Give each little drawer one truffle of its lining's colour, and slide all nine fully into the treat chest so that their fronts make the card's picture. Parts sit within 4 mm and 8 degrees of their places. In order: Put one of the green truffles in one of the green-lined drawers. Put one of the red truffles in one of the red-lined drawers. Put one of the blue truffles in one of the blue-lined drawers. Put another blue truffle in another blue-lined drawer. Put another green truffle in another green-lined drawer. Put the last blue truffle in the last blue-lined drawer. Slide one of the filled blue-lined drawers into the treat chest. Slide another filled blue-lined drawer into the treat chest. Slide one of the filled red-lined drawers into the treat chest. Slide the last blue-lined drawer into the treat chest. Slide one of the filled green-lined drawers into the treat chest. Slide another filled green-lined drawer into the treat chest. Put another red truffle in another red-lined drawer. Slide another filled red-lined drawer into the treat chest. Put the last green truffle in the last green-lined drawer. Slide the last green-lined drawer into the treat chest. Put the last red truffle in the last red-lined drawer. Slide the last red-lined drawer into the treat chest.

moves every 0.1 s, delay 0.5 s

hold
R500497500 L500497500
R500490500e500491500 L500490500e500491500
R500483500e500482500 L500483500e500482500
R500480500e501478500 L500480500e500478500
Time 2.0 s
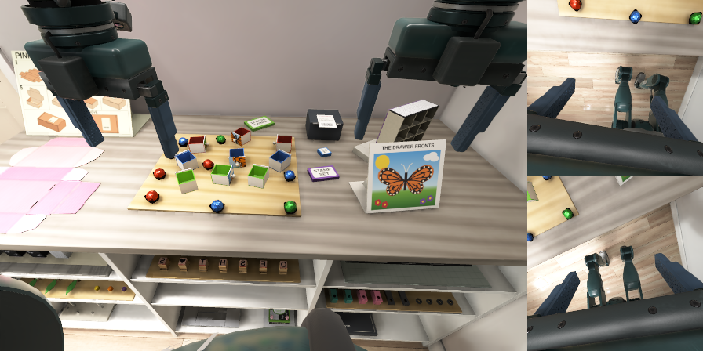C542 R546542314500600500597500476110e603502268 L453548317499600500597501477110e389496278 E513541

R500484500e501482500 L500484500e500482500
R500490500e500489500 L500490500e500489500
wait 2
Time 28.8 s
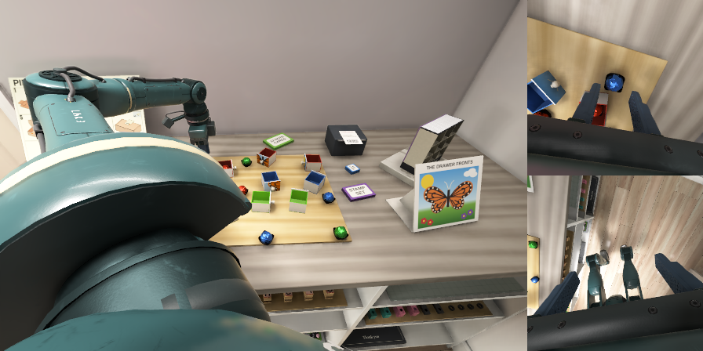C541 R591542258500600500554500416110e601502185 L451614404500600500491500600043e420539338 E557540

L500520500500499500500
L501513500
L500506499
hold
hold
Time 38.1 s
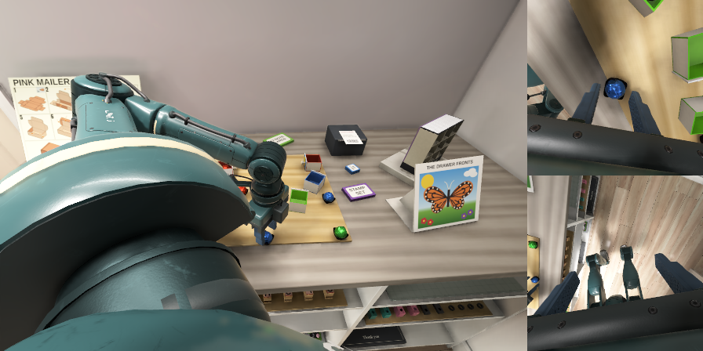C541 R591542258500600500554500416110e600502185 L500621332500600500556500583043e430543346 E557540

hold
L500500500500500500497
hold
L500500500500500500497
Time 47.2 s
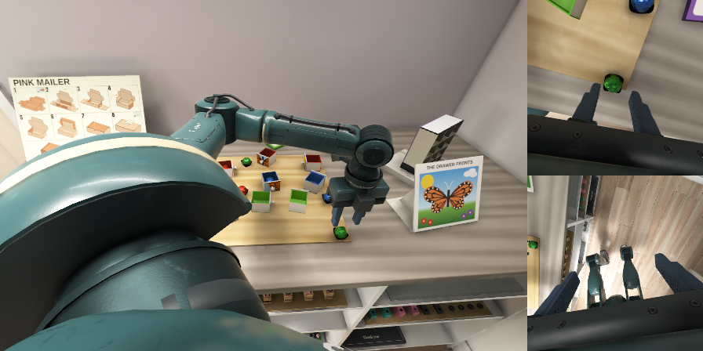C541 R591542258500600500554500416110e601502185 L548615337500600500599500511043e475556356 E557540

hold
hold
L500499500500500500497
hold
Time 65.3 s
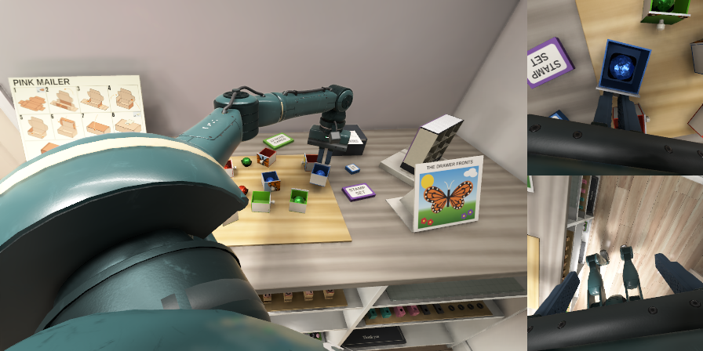C541 R591542258500600500554500416110e600502185 L545614390496599487405500532010e485552356 E557540

L504491499500481500500
L505491499500481500500
L505491499500481500500
L505491499500481500500
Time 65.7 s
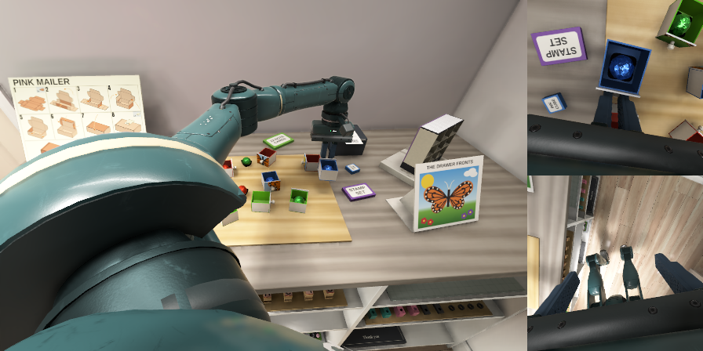C541 R591542258500600500554500416110e600502185 L547609390499599486400500504010e485550356 E557540

L505491499500481500500
L504491499500480500500
L504491499500480500500
L504491499499481500500
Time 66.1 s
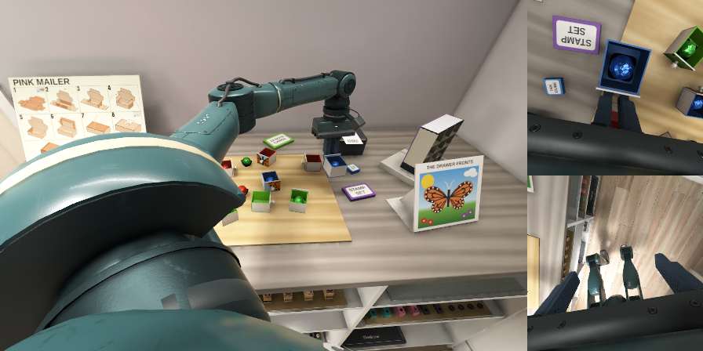C541 R591542258500600500554500416110e600502185 L549605389503599487403500476010e484549356 E557540

L505491499499481500500e500492501
L505491499500481500500e499493501
L505490499500481500500
L505491499500481500500
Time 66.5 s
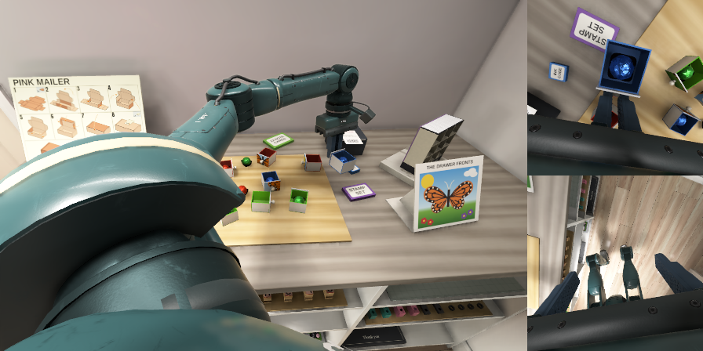C541 R591542258500600500554500416110e600502185 L551601389507599488414500450010e482548357 E557540

L505491499500480500500
L504491499500480500500
L504491499500481500500
L504491499500481500500
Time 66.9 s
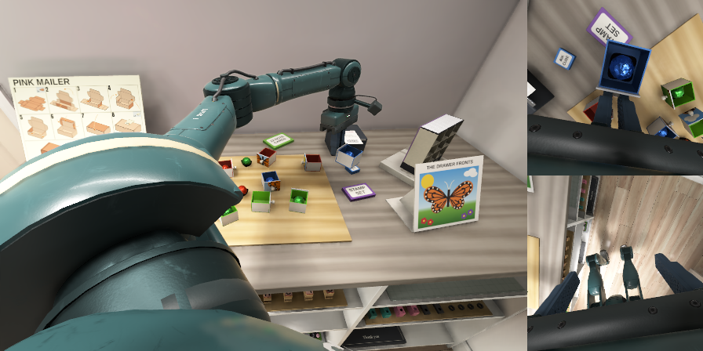C541 R591542258500600500554500416110e600502185 L553598389510599490431500428010e482546357 E557540

L505491499500481500500
L505491499499481500500
L505491499499481500500
L505491499500480500500
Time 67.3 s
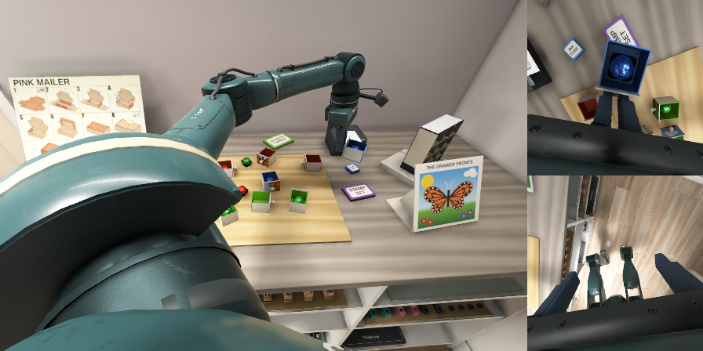C541 R591542258500600500554500416110e601502185 L555593388513599494457500410010e481545357 E557540

L505491498500481500500
Re500500499 L505491498500481500500e503493500
L504491499500481500500
L504491499500480500500
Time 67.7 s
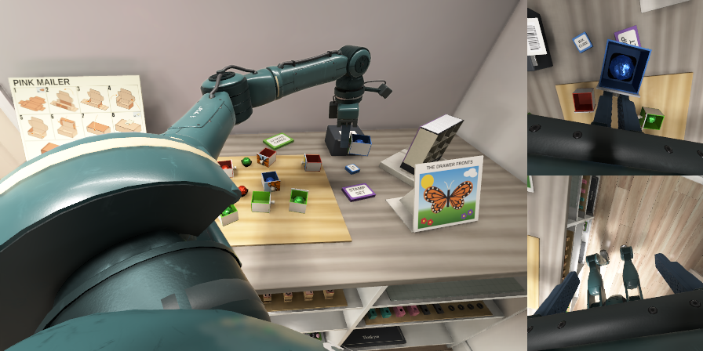C541 R591542258500600500554500416110e601502185 L557590388514599497480500402010e482544357 E557540

L504491499500480500500
L505491499500481500500
L505491499500481500500
L505491499500481500500
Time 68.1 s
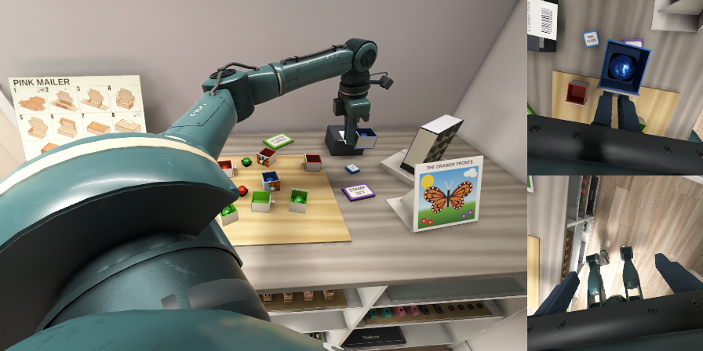C541 R591542258500600500554500416110e601502185 L559586387514599501508500400010e483542357 E557540

L505491499500481500500
L505491499499481500500
L504490500500480500500
L504490499500480500500
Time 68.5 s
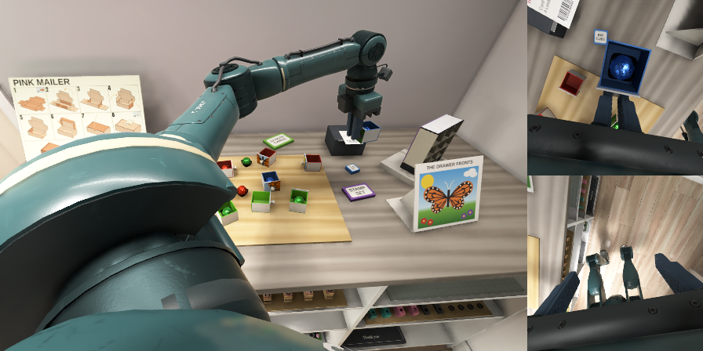C541 R591542258500600500554500416110e600502185 L561583387513599505535500406010e485541357 E557540

L505491498500481500500e508492498
L505491499500481500500
L505491499500481500500
L504493499500484500500
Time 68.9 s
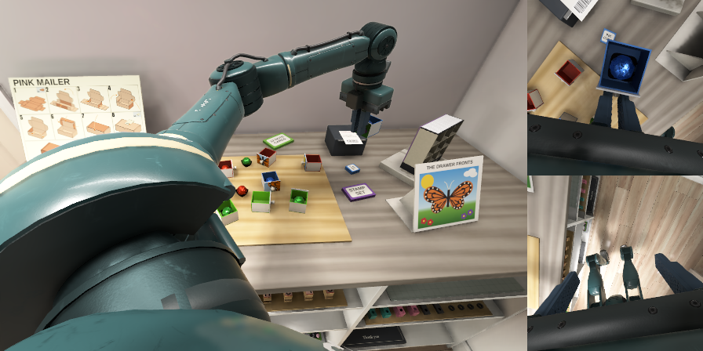C541 R591542258500600500554500416110e600502185 L563579386512599508560499420010e488539356 E557540

L503494500500487500500
L502496500500492500500
hold
hold
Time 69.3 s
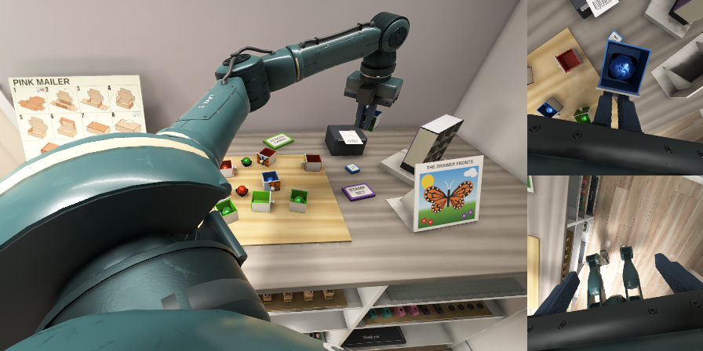C541 R591542258500600500554500416110e600502185 L565575386509599511580500440010e491536355 E557540

hold
B502499500
B509495500
L500501500 B518489500
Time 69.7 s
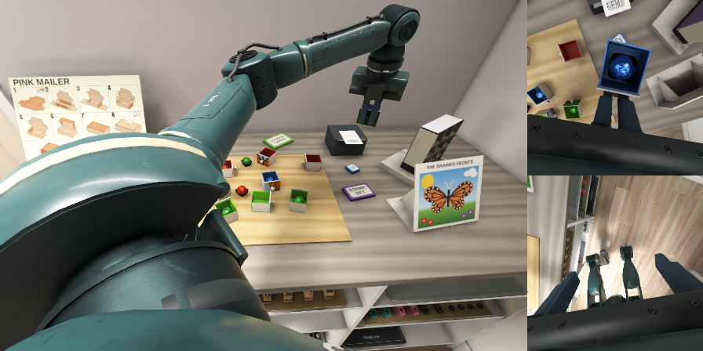C541 R591542258500600500554500416110e600502185 L566573386507599512588500453010e493536354 E557540

B529483500
B538479500
B545474501
B551471501
B556468500
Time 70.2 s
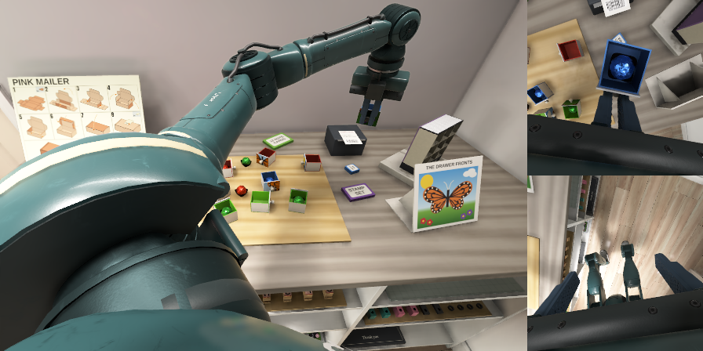C541 R592542258501600500554500416110e603502185 L566572386507599512588499453010e495536354 E557540

B560466500
B561465500
B560466500
B558467500
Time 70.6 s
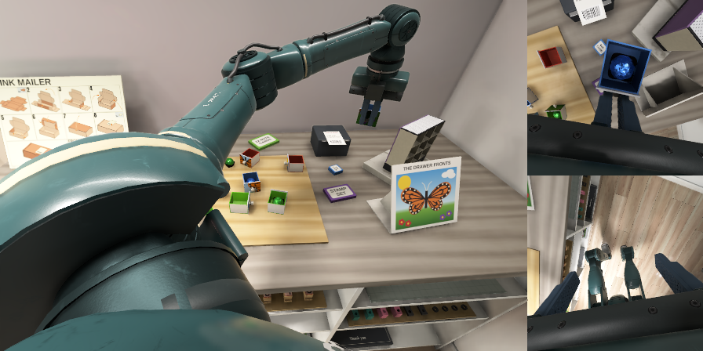C541 R591542258500600500554500416110e604502185 L566573386507599512588500453010e496536354 E557540

B554469501
B549472501
B542476500
B534480500
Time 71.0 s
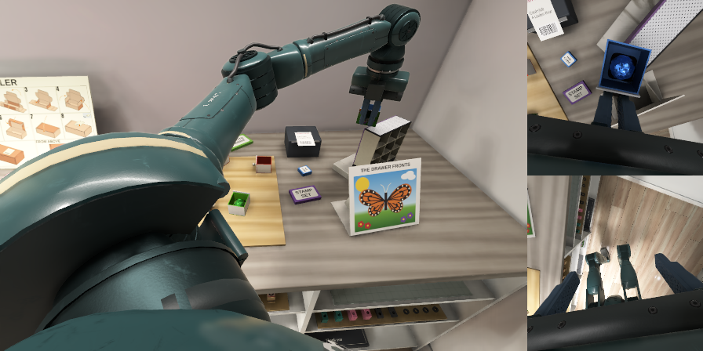C541 R591542258500600500554500416110e604502185 L566573386507599512588500453010e496536355 E557540

B525486500
B516491500
hold
hold
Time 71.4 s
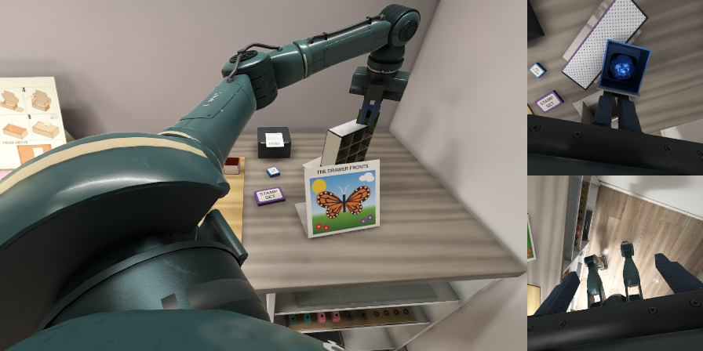C541 R591542258500600500554500416110e602502185 L566573386507599512588500453010e495536355 E557540

hold
hold
hold
hold
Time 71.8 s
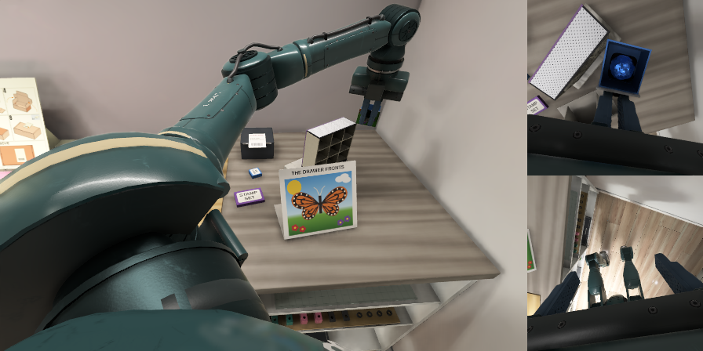C541 R591542258500600500554500416110e600502185 L566573386507599512588500453010e493536354 E557540

hold
L502502499500495500500
L505505497500490500500
L508508495500485500500
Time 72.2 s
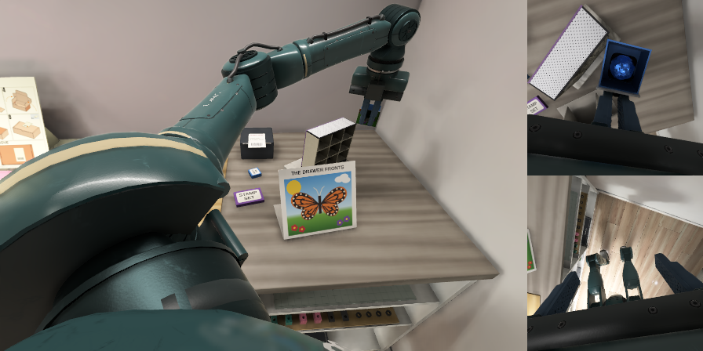C541 R591542258500600500554500416110e600502185 L566573386507599512588500453010e493536354 E557540

L509509495500483500500
L509511495500482500500
L509512495500482500500
L509514495500482500500
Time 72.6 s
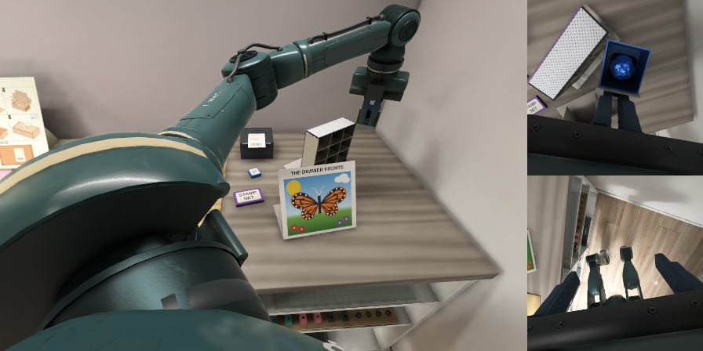C541 R591542258500600500554500416110e601502185 L566573386506599513590500457010e494536354 E557540

L509516495500481500500
L509521495500481500500
L509526495500482500500
L509533495500482500500
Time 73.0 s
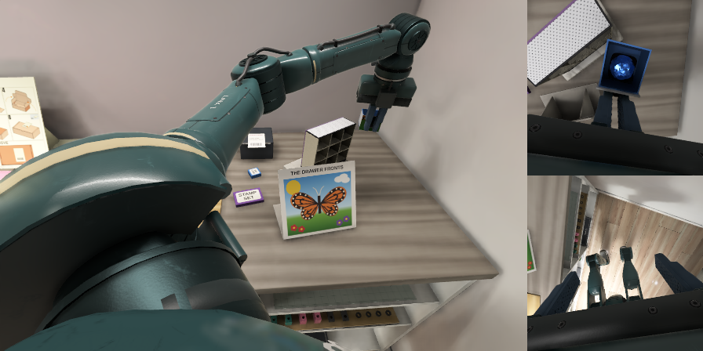C541 R591542258500600500554500416110e600502185 L570577383503599514598500480010e499538353 E557540

L509539495500482500500e511515494
L509541495500482500500e512514493
L508540495500482500500
L505537499500482500500
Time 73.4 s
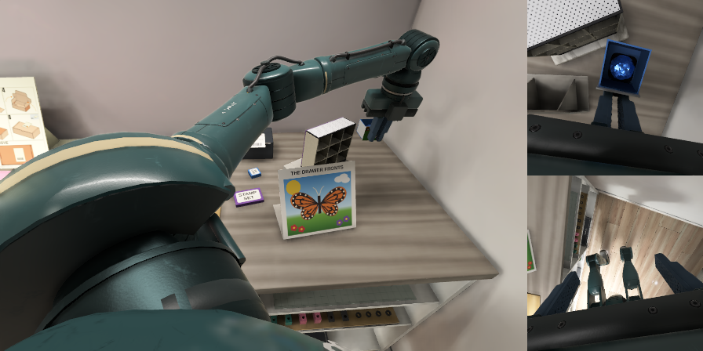C541 R591542258500600500554500416110e600502185 L573585381499599514600500507010e504542351 E557540

L502532503501482500500
L498521508501486500500
L495510510500491500500
L496503508500495499500
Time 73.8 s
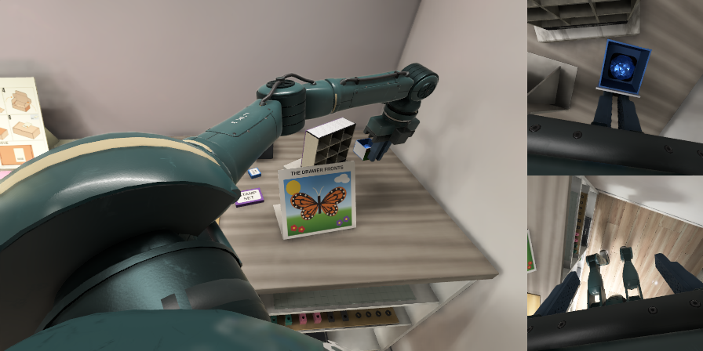C541 R591542258500600500554500416110e600502185 L577601379495599513594500533010e509548348 E557540

L498501503
hold
hold
L497499506500501501500
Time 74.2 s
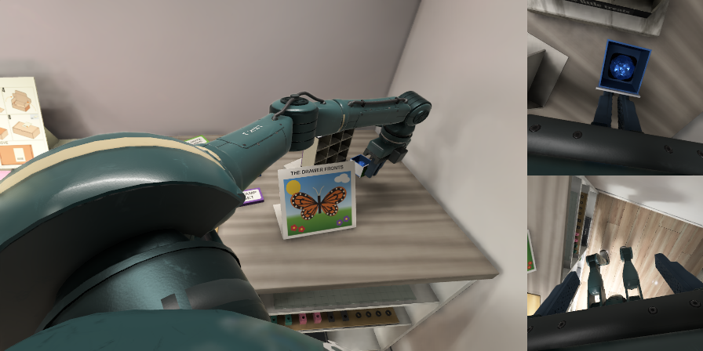C541 R591542258500600500554500416110e600502185 L577612381492599512585500553010e512552345 E557540

L494499512499502501500
L492499514
L493500512
L495500507501500500500
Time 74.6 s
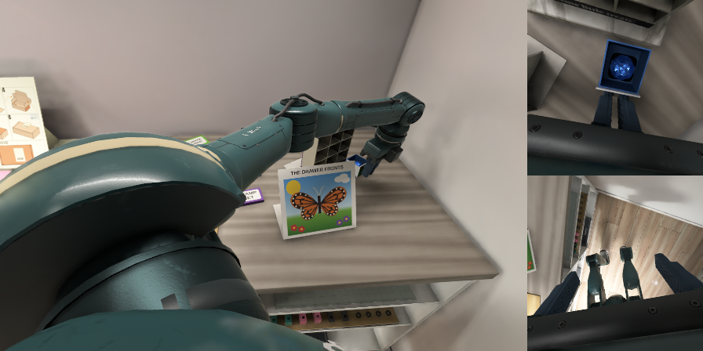C541 R591542258500600500554500416110e600502185 L577613382493599512583499556010e512553346 E557540

hold
hold
L500500500
hold
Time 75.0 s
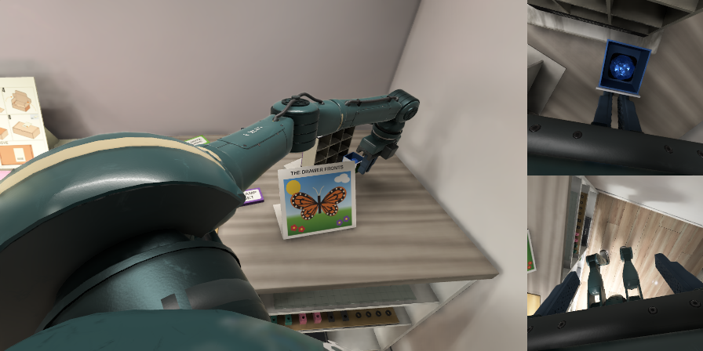C541 R591542258500600500554500416110e600502185 L574613387492599511584501554010e512552345 E557540

L499500502
L498500503
L497500504
L497500504
L497500505
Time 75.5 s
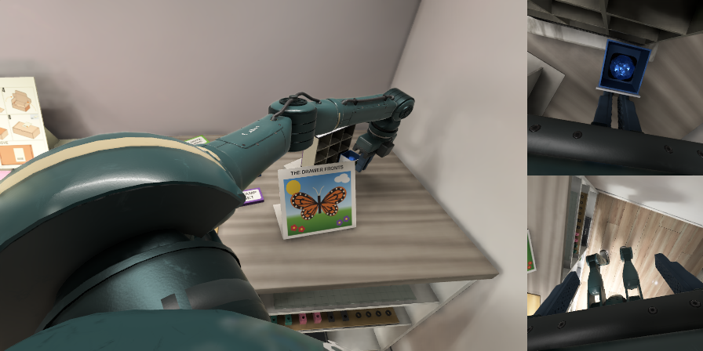C541 R591542258500600500554500416110e600502185 L573613388492599512584500554010e512552346 E557540

L497500505
L497500504
L497500504
L497500504
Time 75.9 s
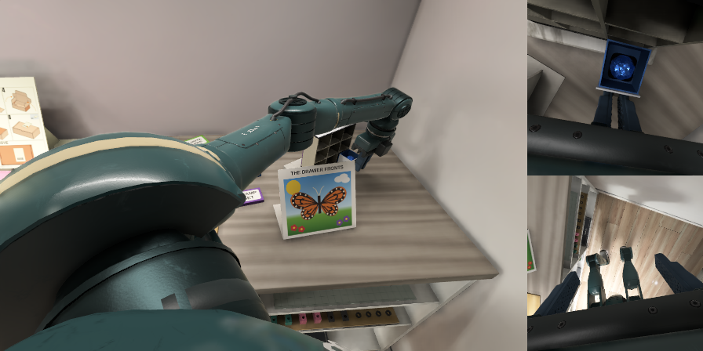C541 R591542258500600500554500416110e600502185 L572613389492599512584500554010e511552346 E557540

L497500505
L497500505
L498500504
L498500504
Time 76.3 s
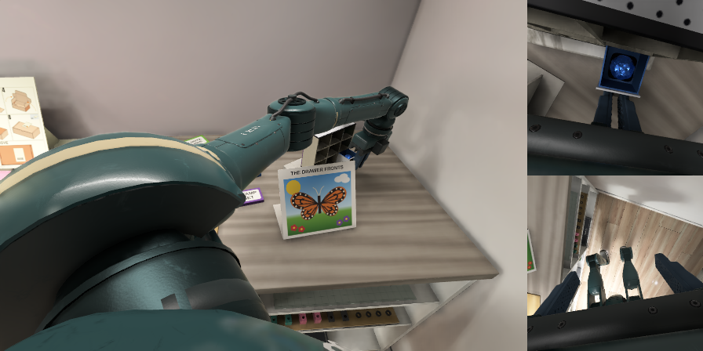C541 R591542258500600500554500416110e600502185 L571613391492599512584500554010e511552346 E557540

L497500504
L497500504
L497500505
L497500505
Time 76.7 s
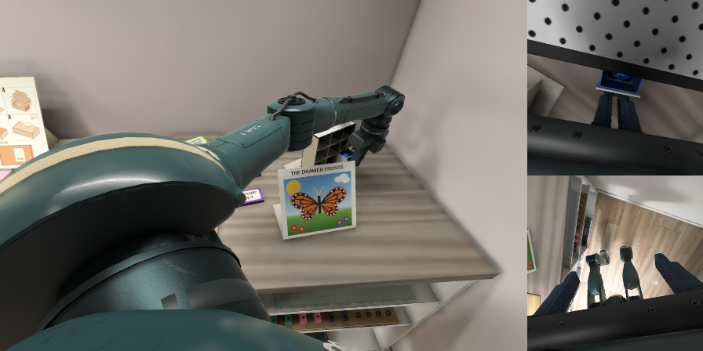C541 R591542258500600500554500416110e600502185 L570613393492599512584500554010e511552346 E557540

L498500504500500500511
hold
L500500501
hold
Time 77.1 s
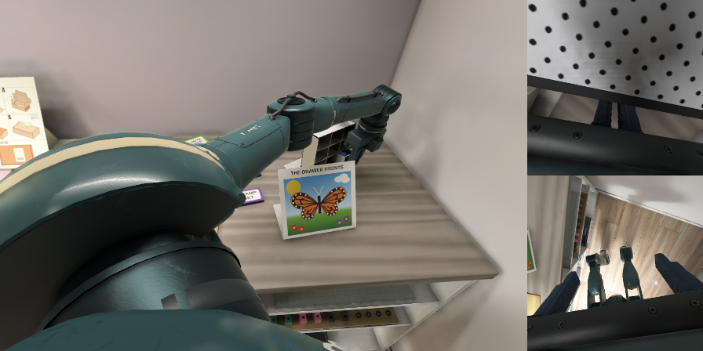C541 R591542258500600500554500416110e600502185 L569613395492599512584500554010e511552346 E557540

L499500500501500500500
L498500502504500502500
L497500504506500504500
L497500505508500505500
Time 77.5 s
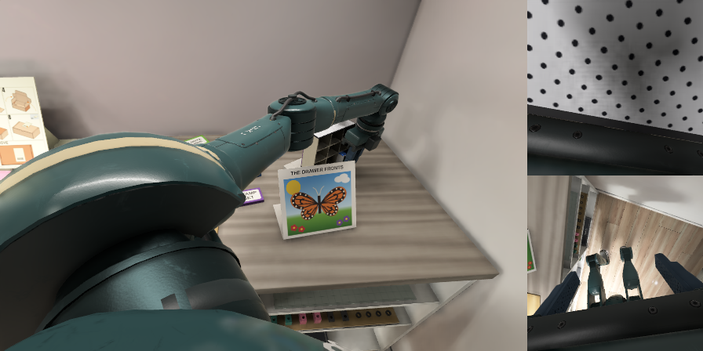C541 R591542258500600500554500416110e600502185 L568613396492599512584500554021e512552346 E557540

L497499505508500505500
L496500506508500506500
L497500505508500505500
L497500505506500504500
L496500505
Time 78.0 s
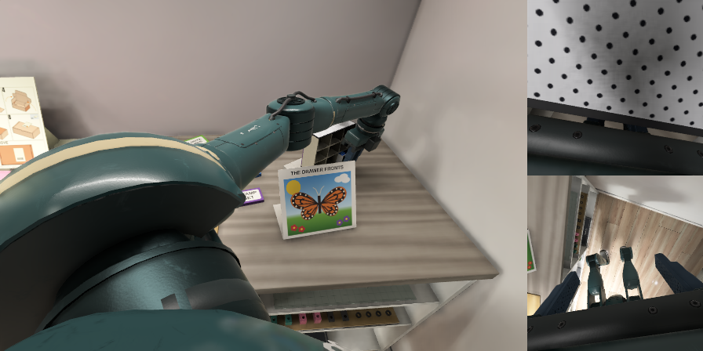C541 R591542258500600500554500416110e600502185 L567613397489598518584500554021e511552346 E557540

hold
hold
hold
L505498492500500500519
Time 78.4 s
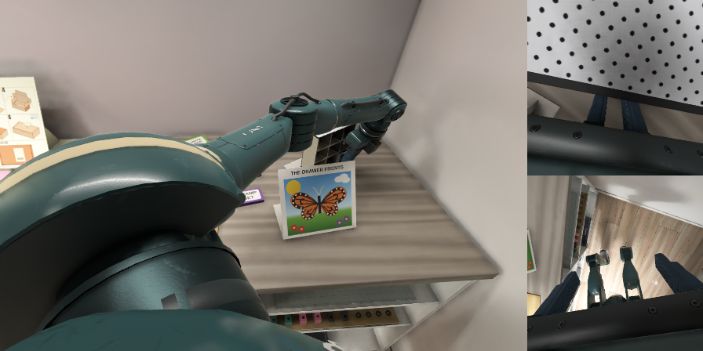C541 R591542258500600500554500416110e600502185 L566613399482594529584500554021e511552346 E557540

L510496482500498501500e505494498
L510489475497494501500e508492496
L506483475494489502500e512491493
L499482480492485502500
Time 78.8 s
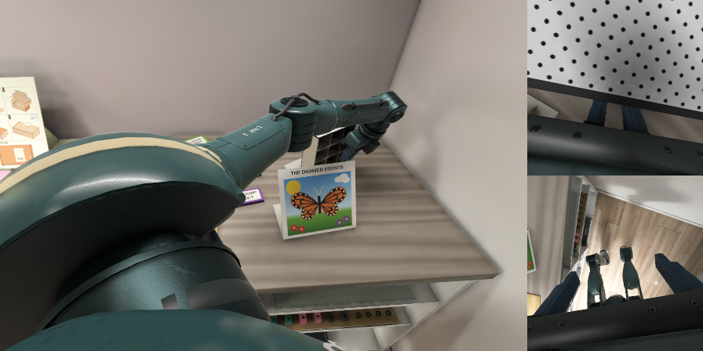C541 R591542258500600500554500416110e600502185 L565613400481593530584500554021e511552346 E557540

L494482486491484502500
L490481491491483501500
L489482492491483501500
L489483494492484501500
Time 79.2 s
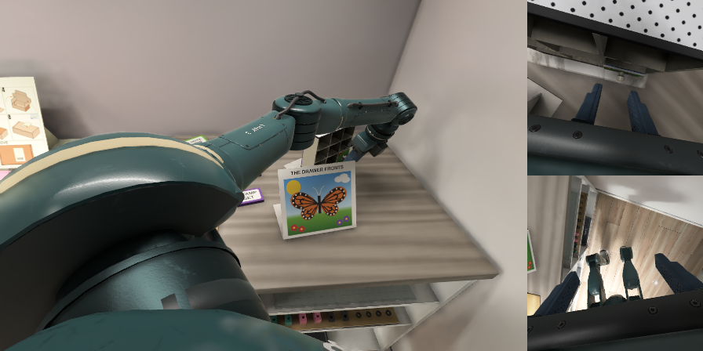C541 R591543258500600500554500416110e600502185 L568610393478594526581502559040e514550344 E557540

L490483493491484501500
L489483494492484500500
L489482493492484499500
L487483494492483499500
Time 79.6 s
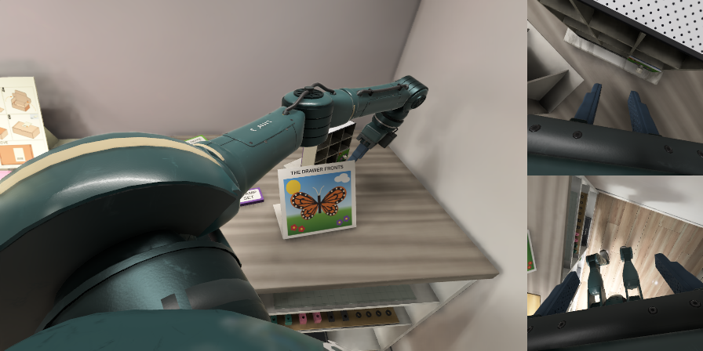C541 R591542258500600500554500416110e600502185 L566602387472595509565512575040e518546342 E557540

L488483493492483499500
L488484493492484498500
Re500499500 L488484493492484497500e472496518
L486485492492483497500e464495519
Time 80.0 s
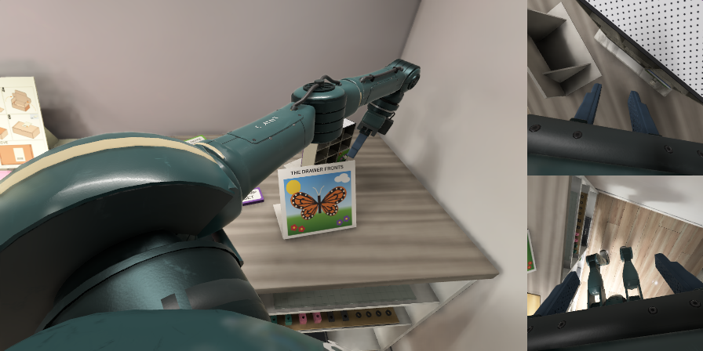C541 R591542258500600500554500416110e600502185 L561595385472595491546522586040e519543341 E557540

L484485491492483497500e462497520
L482486490493484497500e456501518
L480487489493484496500e452502517
Re500499499 L475489485493483496500e443500515
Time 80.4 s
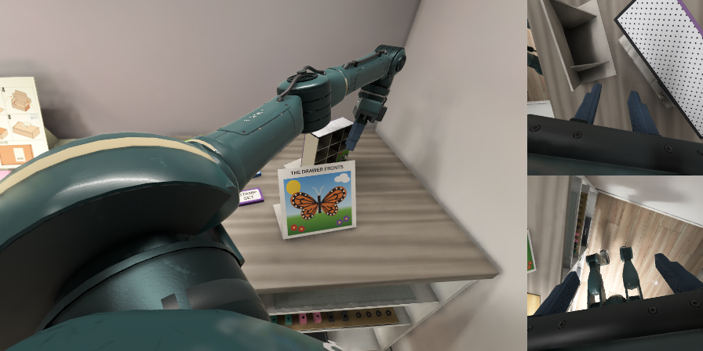C541 R591542258500600500554500416110e600501185 L556588382478594474525531592040e511541347 E557540

L469493481493484496500e435499511
L465501476494486496500e432501506
L466507474496488497500e436505501
L477513478497492498500
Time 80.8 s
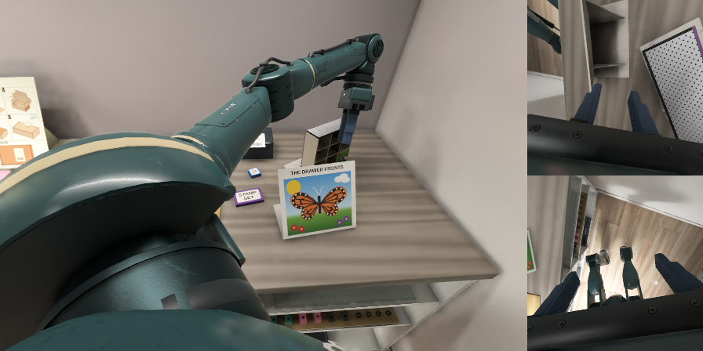C541 R591542258500600500554500416110e600501185 L550582378490591461505540592040e493540355 E557540

L489514485
L498511492499499500500
L500505498
hold
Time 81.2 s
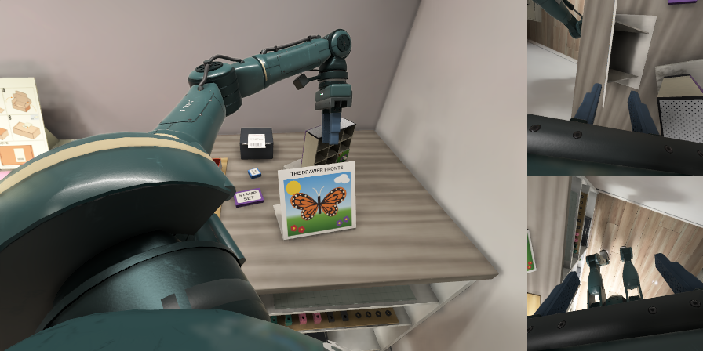C541 R591542258500600500554500416110e600502185 L537580369505588452488548587040e466541358 E557540

hold
L501507496500500500486
L502514491
L502518489500499500500
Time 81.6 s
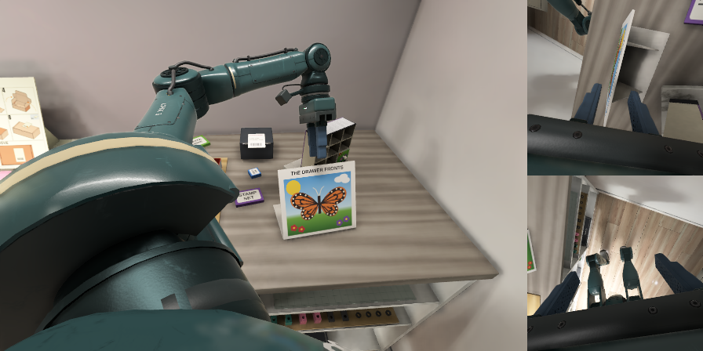C541 R591542258500600500554500416110e600501185 L532585364509587451484550585040e460543357 E557540

L502516491500499500490
L501510494
L500505498
hold
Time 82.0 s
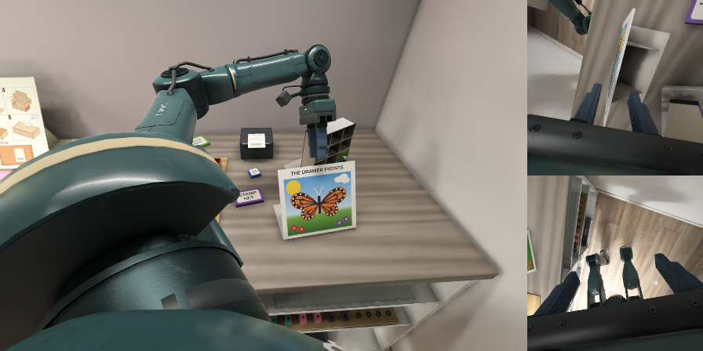C541 R591542258500600500554500416110e600501185 L533588362509587451484550585029e460544357 E557540

L500500500
L500500500500500500481
hold
L500500500
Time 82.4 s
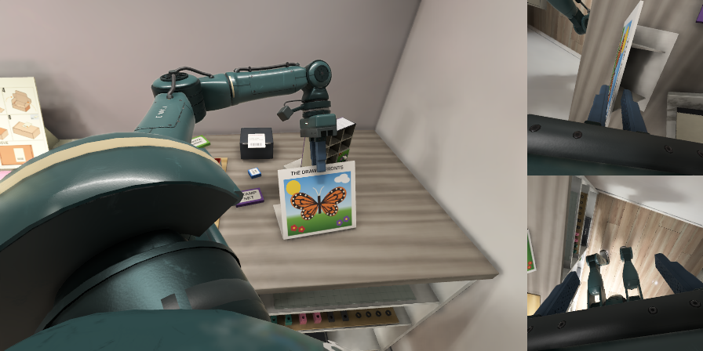C541 R591542258500600500554500416110e600501185 L533592359509587451483550585019e459545357 E557540

hold
hold
hold
L501497496500504500500e503496501
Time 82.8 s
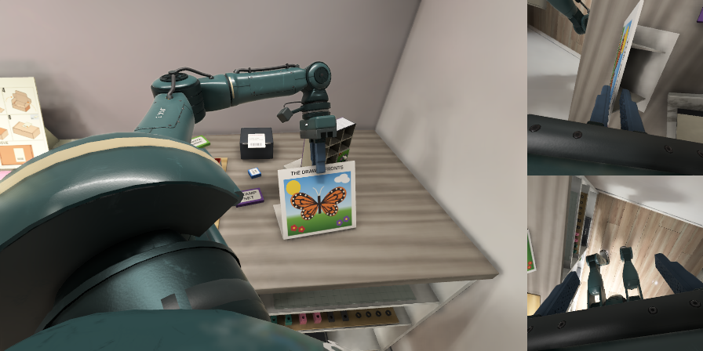C541 R591542258500600500554500416110e600501185 L533593359509587451483550585006e459545357 E557540

L503494492500509500500
L505495488500513500500
L505498486500516500500
L505500485500517500500
L505500485500517500500
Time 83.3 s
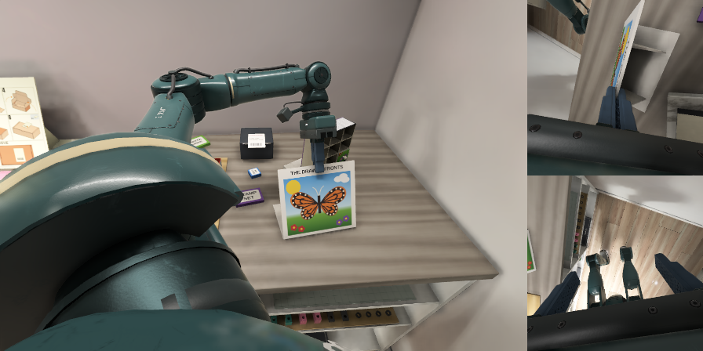C541 R591542258500600500554500416110e600501185 L533592359508587451485550585002e459544357 E557540

L504502488499514500500
L503504492499510500500
L502504496
L500502499500501500524
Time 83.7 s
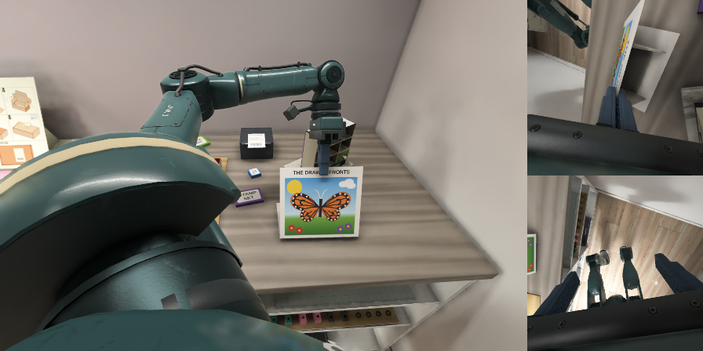C541 R591542258500600500554500416110e600501185 L535591354498587450503550587002e465544357 E557540

hold
L500500500
hold
hold
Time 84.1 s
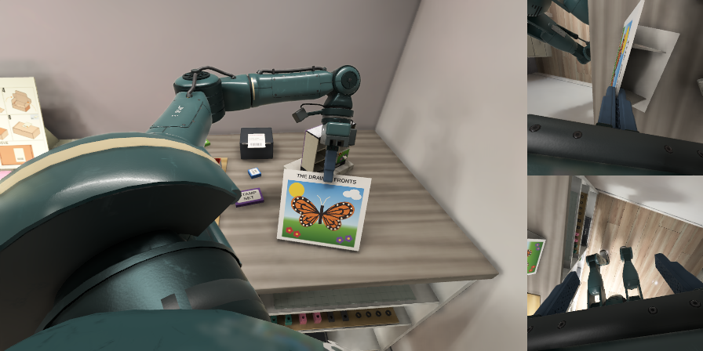C541 R591542258500600500554500416110e600501185 L536592350490586451516550585002e469545358 E557540

hold
hold
hold
L501491505500500500508
